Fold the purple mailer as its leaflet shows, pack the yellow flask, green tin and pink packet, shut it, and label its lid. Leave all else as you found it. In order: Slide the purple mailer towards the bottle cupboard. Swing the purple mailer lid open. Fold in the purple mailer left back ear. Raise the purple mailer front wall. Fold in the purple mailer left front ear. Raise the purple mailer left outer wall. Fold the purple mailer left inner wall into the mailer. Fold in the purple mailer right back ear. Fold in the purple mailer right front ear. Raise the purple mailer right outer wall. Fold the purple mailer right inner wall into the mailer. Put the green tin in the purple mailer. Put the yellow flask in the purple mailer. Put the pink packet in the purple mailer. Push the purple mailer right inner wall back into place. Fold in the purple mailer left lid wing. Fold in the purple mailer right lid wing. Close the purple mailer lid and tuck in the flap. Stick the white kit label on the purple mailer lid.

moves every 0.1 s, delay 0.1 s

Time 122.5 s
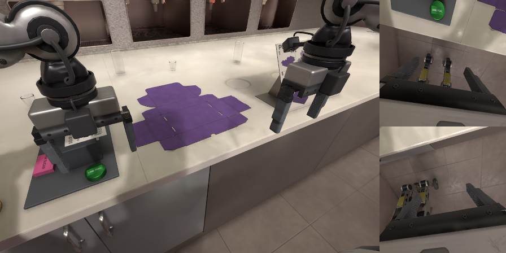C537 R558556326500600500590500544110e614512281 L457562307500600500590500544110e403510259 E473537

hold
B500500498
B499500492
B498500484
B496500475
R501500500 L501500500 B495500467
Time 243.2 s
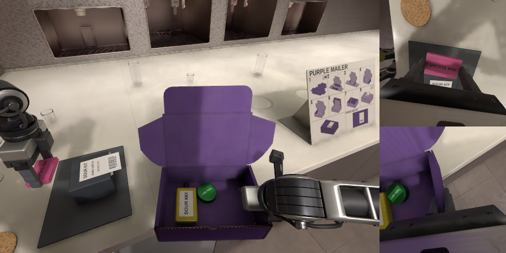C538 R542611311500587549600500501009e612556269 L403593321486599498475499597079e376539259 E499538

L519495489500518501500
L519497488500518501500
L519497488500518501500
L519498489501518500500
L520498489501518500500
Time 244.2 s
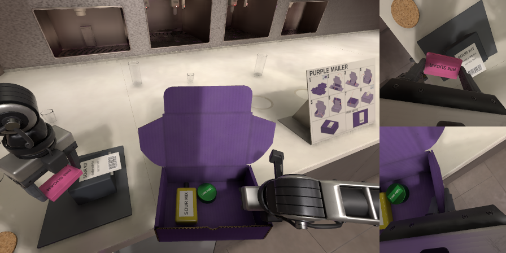C538 R542611311500587549600500501009e613556269 L425588309485598510542498591079e376537260 E499538

L530498493500518500500
L533498495499518500500
L536498497499518500500
L540499499499518500500
L543499501499518500500
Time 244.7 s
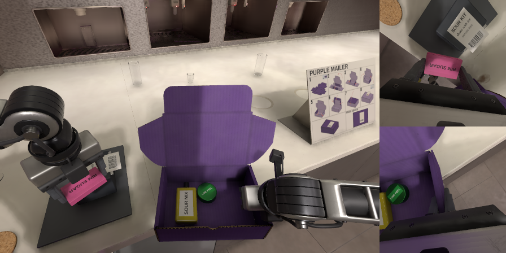C538 R542611311500587549600500501009e613556269 L442587306489598513570498571079e382538270 E499538

L545499502498518500500
L546498502498518499500
L546498502499518499500
L546498502499518499500
L546499502499518499500
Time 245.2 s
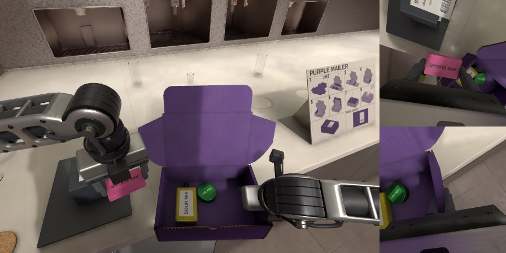C538 R542611311500587549600500501009e613556269 L466586307494599514590500544079e399540287 E499538

L546499502499519499500
L546499502499519499500
L544501502499518500500
L538512502499514500500
L530523502499511499500
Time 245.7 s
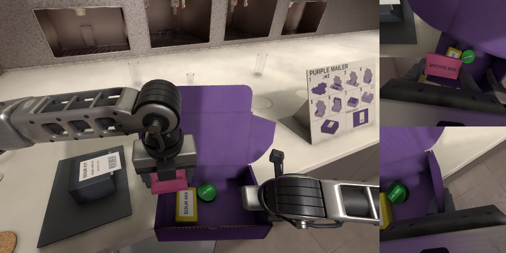C538 R542611311500587549600500501009e612556269 L490586308498599512599500511079e420540298 E499538

L518532501
L508535501500502499500
L502529501
L501521501
L500517501
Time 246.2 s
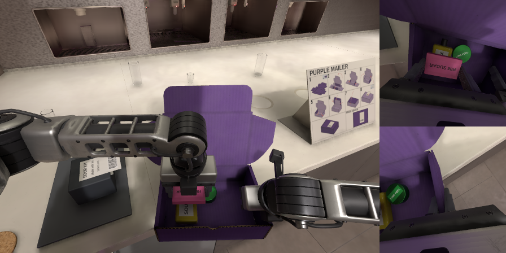C538 R542611311500587549600500501009e613556269 L499601308500599511600499500079e427548299 E499538

L501515500500500500510
L500509500
L500503500
hold
L500498500
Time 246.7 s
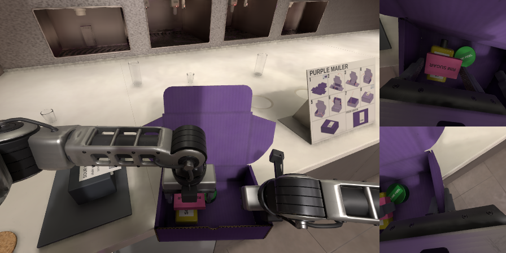C538 R542611311500587549600499501009e612556269 L500608309500599511600500501089e427551299 E499538

L499485499
L498470499
L495458498
L490452496501500500488
L476458495503500501500
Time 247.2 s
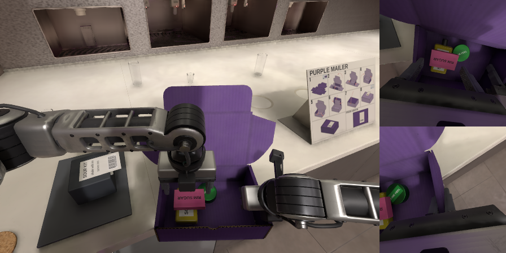C538 R542611311500587549600499501009e612556269 L498594308501599512600499501087e426545300 E499538

L461469493504500501487
L451479491504500500500
L448484490505500500487
L447486490505500501500
L451487491505500501500
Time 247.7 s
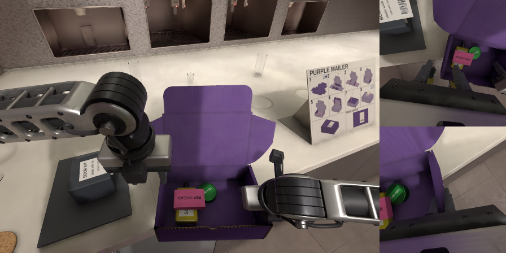C538 R542611311500587549600500501009e613556269 L476579304501598520600499500051e407537293 E499538

L469493494
L489498498
hold
hold
R494501515 L497502508498494499497
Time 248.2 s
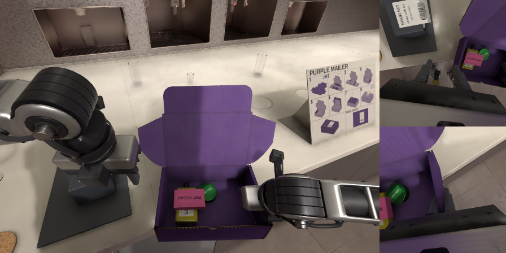C538 R542611311500587549600499501009e612556269 L465577302500597523600500500051e393535284 E499538

R490503531501500502500 L494503516496487497500
R488504539 L493505520495485496500
R488503538501500502500 L493505519496485496500
R488502537502500502500 L493504518496485497500
R488503537 L493503519496485497497
